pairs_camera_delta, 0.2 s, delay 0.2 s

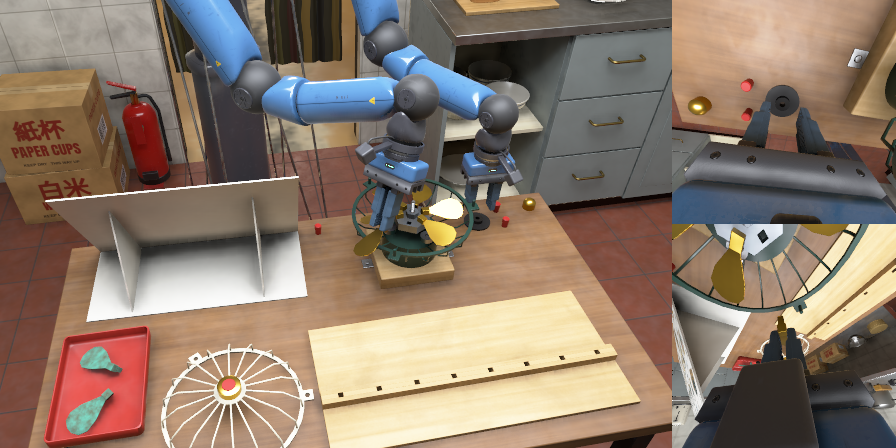R 81 -5 1072, -22 89 40, 78 40 -48, 11. L 311 -44 1314, 0 75 66, -99 11 -12, 38. Base. Camera 901, -1 -75 -67

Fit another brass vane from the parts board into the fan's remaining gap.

R: position x=+53 y=-33 z=+59 rotation rx=-10.1 ry=-17.4 rz=-6.7 grip=-11 | L: position x=+0 y=+12 z=+12 rotation rx=+0.3 ry=+0.2 rz=-0.3 | base forward=+0 left=+0 turn_left=+0.0
